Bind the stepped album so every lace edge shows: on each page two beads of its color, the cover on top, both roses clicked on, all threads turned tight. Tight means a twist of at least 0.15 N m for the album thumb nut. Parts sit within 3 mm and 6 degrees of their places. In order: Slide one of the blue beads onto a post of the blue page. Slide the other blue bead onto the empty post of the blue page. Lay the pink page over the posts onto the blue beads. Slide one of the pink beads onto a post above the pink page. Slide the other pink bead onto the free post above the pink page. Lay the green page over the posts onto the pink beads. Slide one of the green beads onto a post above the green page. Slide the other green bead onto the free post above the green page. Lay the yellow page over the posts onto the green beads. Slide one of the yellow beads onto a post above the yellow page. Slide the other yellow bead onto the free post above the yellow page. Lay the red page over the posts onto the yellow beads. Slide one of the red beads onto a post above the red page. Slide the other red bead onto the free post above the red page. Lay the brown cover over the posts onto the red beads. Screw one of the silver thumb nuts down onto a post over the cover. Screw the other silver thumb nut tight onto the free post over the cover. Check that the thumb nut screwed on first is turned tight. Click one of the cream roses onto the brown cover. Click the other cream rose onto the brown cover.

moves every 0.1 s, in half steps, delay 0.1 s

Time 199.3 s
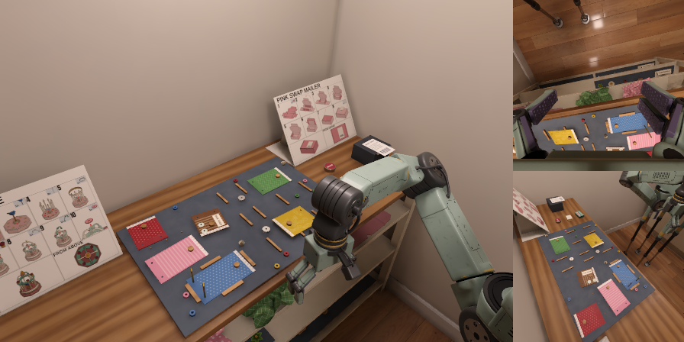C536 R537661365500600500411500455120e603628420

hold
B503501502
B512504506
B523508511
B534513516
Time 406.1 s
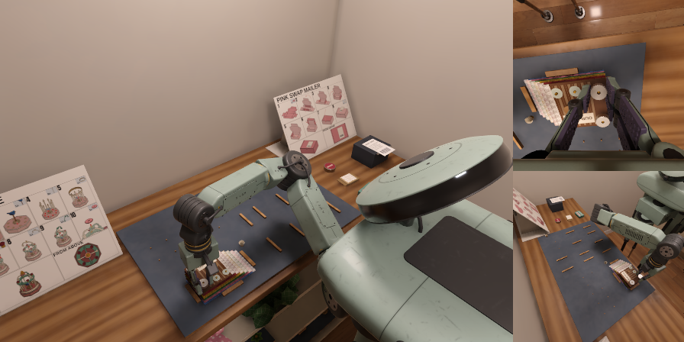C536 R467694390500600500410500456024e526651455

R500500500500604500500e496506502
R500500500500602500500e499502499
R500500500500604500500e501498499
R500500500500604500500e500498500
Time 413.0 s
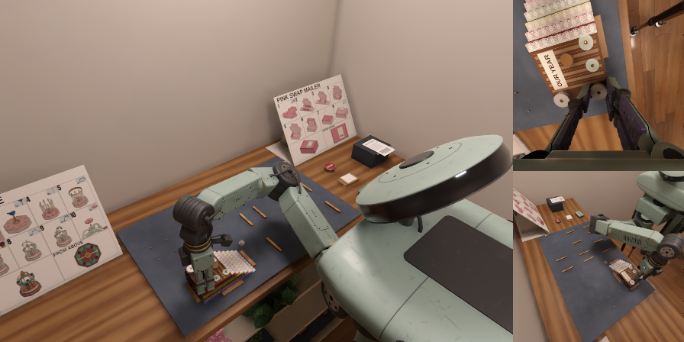C536 R466694390500600500534500406024e520661457

R500500500500602500500
R500500500500604500500e517470494
R500500500500602500500e506488497
R500500500500602500500e504494498
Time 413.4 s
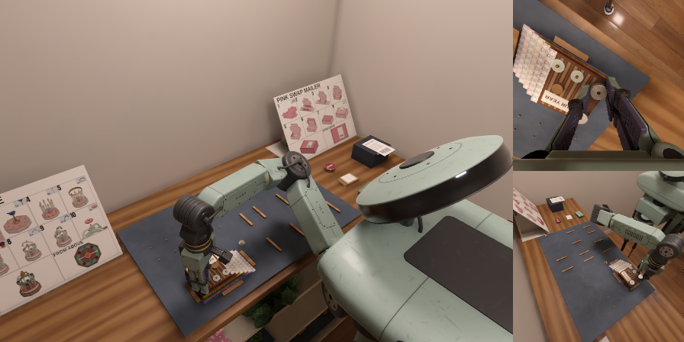C536 R466694390500600500450500413024e526651455

R500500500500604500500e501498499
R500500500500604500500e499500499
R500500500500606500500e497504500
R500500500500604500500e497504500
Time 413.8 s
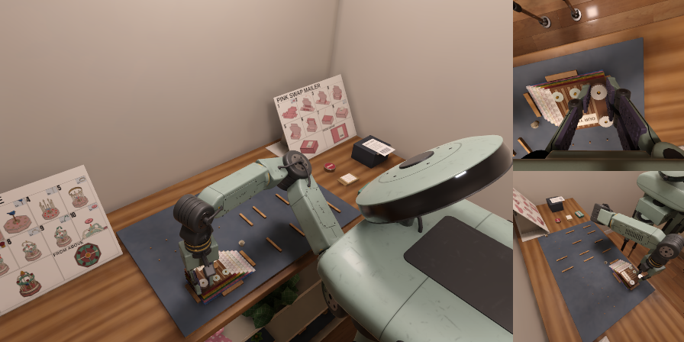C536 R466694390500600500407500464024e527651455

R500500500500604500500e501494499
R500500500500604500500e500498500
R500500500500604500500e496506502
R500500500500602500500e501498499
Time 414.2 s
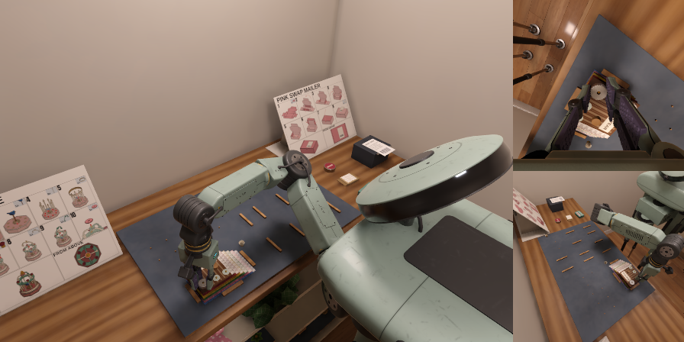C536 R466694390500600500413500549024e526651455

R500500500500602500500e500500500
R500500500500602500500e503496500
R500500500500604500500e503496500
R500500500500606500500e497506503
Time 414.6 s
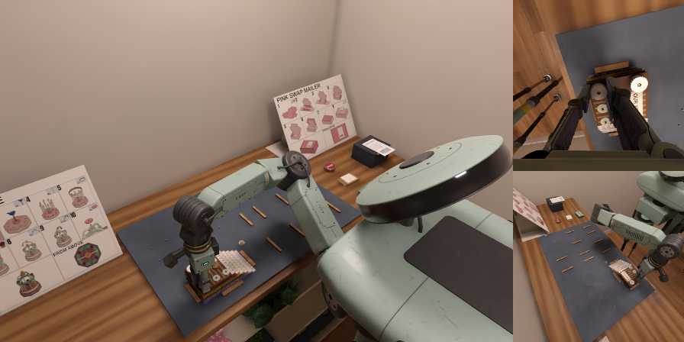C536 R466694390500600500462500593024e526651455

R500500500499604501500e501502501
R500500500499602501500e503500500
R500500500500604500500e497508503
R500500500500604500500e499502501
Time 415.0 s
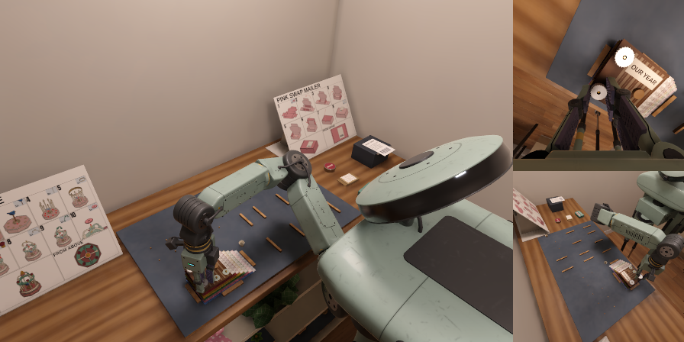C536 R466694390500600500547500588024e526651455

R500500500500606500500e501498501
R500500500500604500500e501498501
R501500501499604501500e507492498
R501500501499604501500e510490498
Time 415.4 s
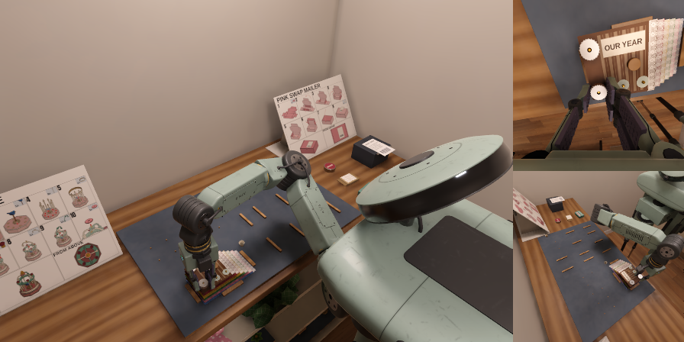C536 R466694390500600500592500538024e526651455

R500500500500588500500e504494498
R500500500500548500500
hold
hold
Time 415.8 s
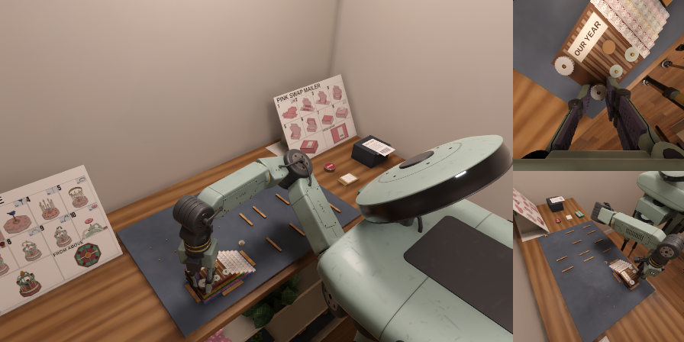C536 R466694390500600500598500479024e527649454

R500500500500500500510
R500500500500500500508
hold
hold
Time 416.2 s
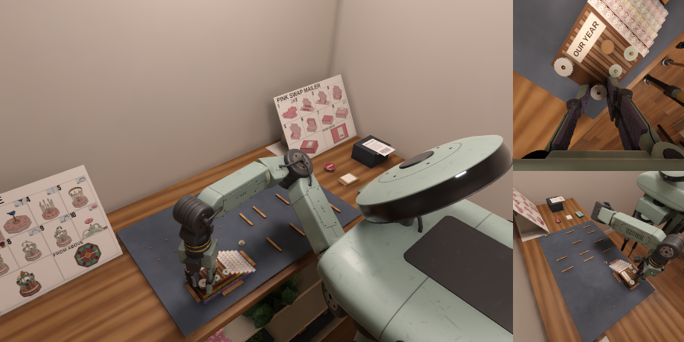C536 R466694390500600500598500479031e527649454

R500500500500496500500
R500500500500464500500
R500500500500424500500e475544513
R500500500500404500500
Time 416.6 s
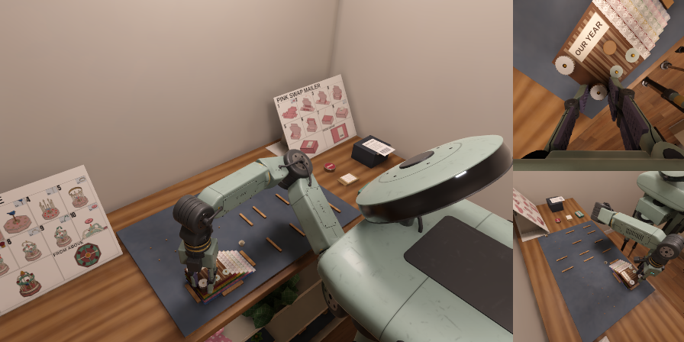C536 R466694390500600500600500498032e525653456

R500500500500398500500
R500500500500396500500e485524502
R500502500501396499500e494508500
R500500500501396499500e497502500
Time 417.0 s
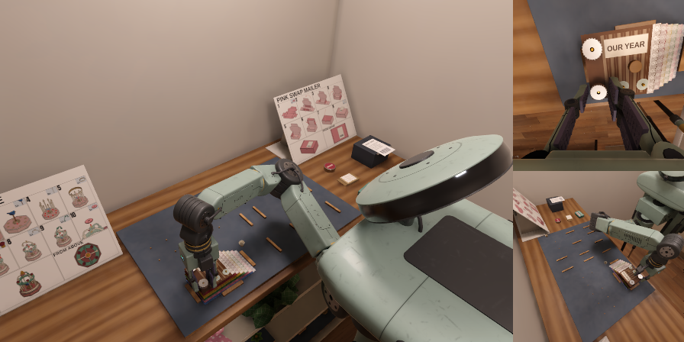C536 R466694390500600500580500560032e521659457

R500500500500396500500e503496500
R500500500500396500500e500502500
R500500500500396500500e501500501
R500500500500396500500e500500500
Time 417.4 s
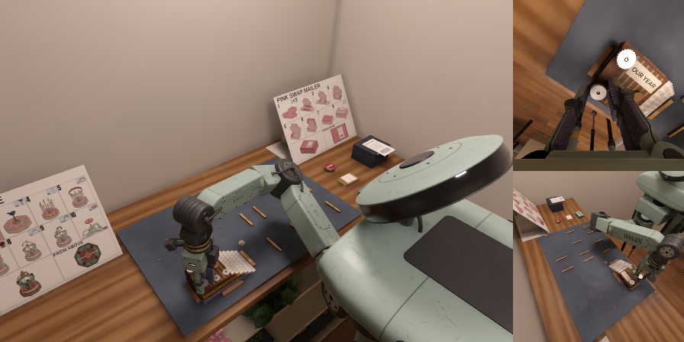C536 R466694390500600500514500599032e521660456

R500500500500396500500e500500500
R500500500500396500500e503498500
R500500500500398500500e499504501
R500500500500398500500e500500500
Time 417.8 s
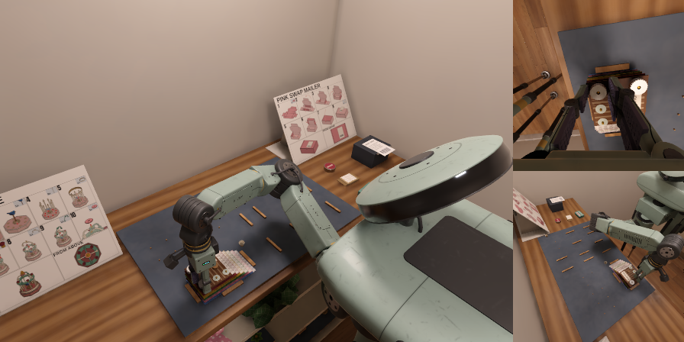C536 R466694390500600500440500580032e521659456

R500500500500396500500e500500500
R500500500500396500500e501496499
R500500500500396500500e506492500
R500500500500396500500e503496500
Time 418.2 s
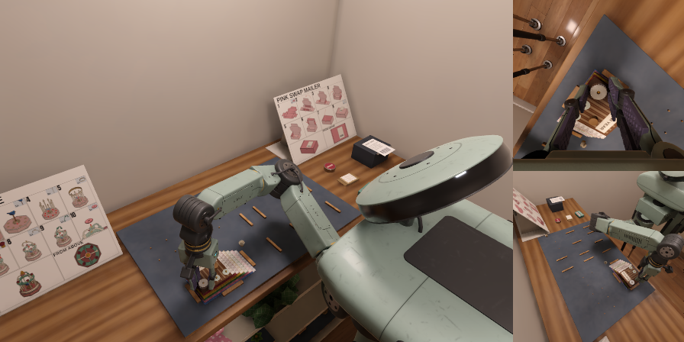C536 R466694390500600500400500506032e522659456

R500500500500396500500e500500500
R500500500500396500500e501496499
R500500500500396500500e497504500
R500500500500396500500e500500500
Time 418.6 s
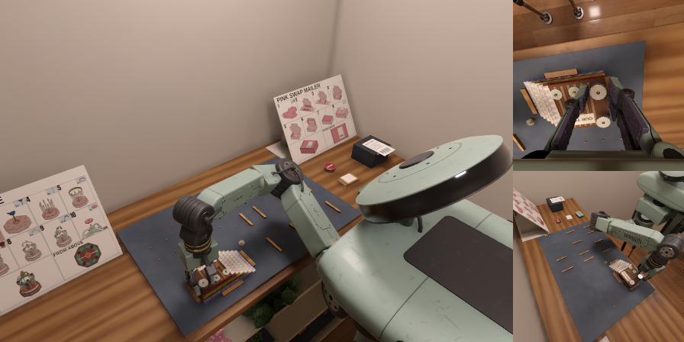C536 R466694390500600500425500433032e521659456

R500500500500396500500e500500500
R501500501501396501500e499500499
R500500500501396501500e500500500
R500500500500398500500e496504499
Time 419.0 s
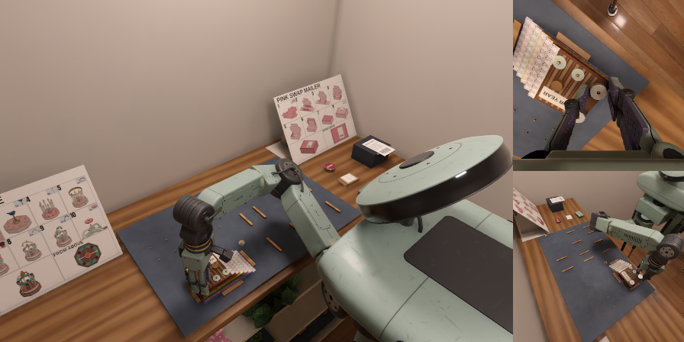C536 R466694390500600500485500401032e521659457

R500500500501400499500
R500500500500432500500
R500500500500474500500
hold
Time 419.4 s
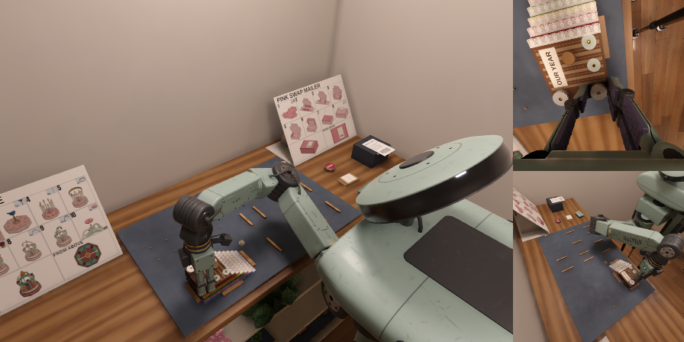C536 R466694390500600500550500413032e519663457

hold
R500502500500500500489
hold
R500500500
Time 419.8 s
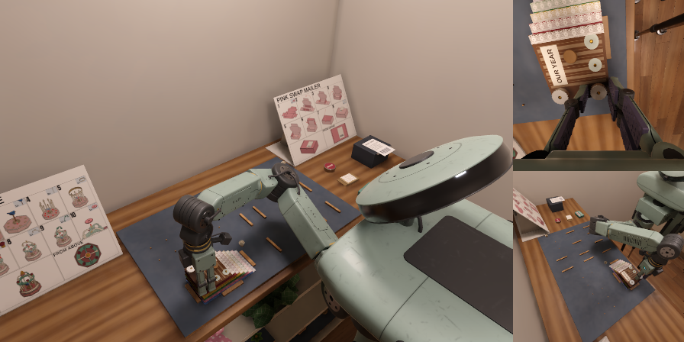C536 R467694390500600500552500414028e519664457

hold
R500500500500504500500
R500500500500536500495
R500498500500576500500
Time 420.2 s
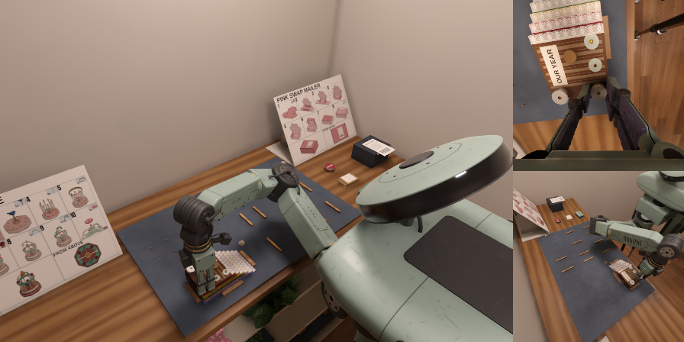C536 R466694390500600500551500414024e519664457

R500498500500598500500
R500500500500604500500e532446491
R500500500500602500500
R500498500500604500500e517472494
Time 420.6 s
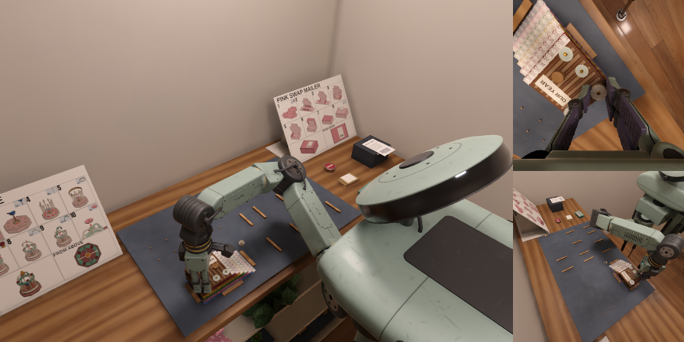C536 R466694390500600500487500401024e524654456

R500500500500606500500e500500500
R500500500500602500500e500500500
R500498500500604500500e500500500
R500498500500602500500e501498499
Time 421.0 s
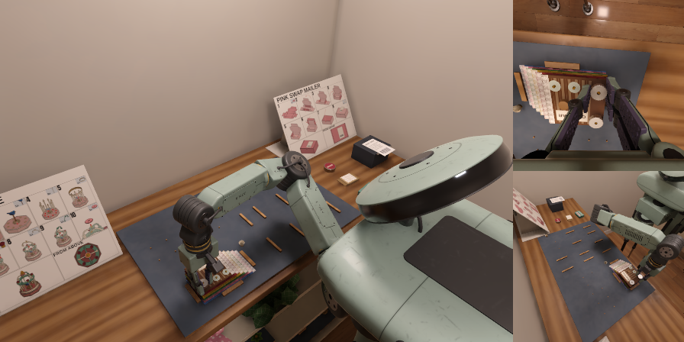C536 R466694390500600500416500446024e526651455

R500500500500604500500e501498499
R500500500500602500500e499504501
R500500500500604500500e499502501
R500500500500602500500e503496500
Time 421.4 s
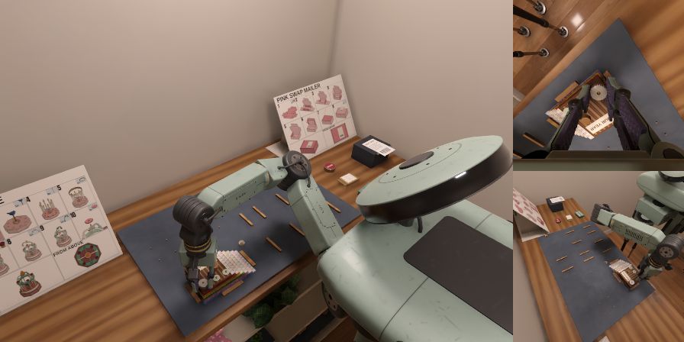C536 R466694390500600500402500522024e526651455

R500500500500602500500e500498500
R501500501500602500500e499502501
R501500501500602500500e500500500
R501500501500604500500e500502500
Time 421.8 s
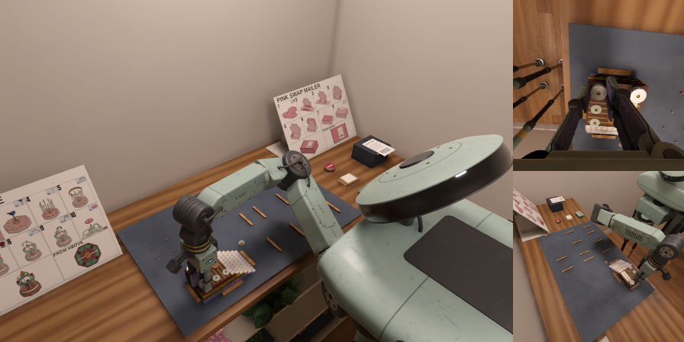C536 R466694390500600500437500578024e526651455

R501500501500604500500e504494498
R500500500500604500500e501498499
R501500501500604500500e496508502
R501498501500604500500e500500500
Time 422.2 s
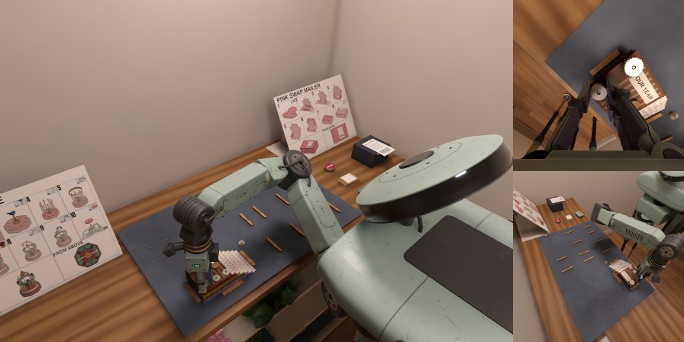C536 R466694390500600500510500599024e527651455

R501500501500602500500e500498500
R500500500500606500500e496506502
R500500500500602500500e501498499
R501500499500604500500e501498499
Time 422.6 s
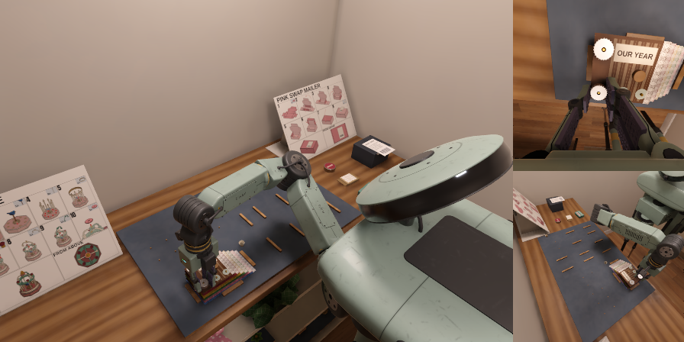C536 R466694390500600500577500563024e526651455

R501500499500604500500e508488497
R500500500500602500500e506494500
R500500500500570500500e501500501
R500500500500528500500
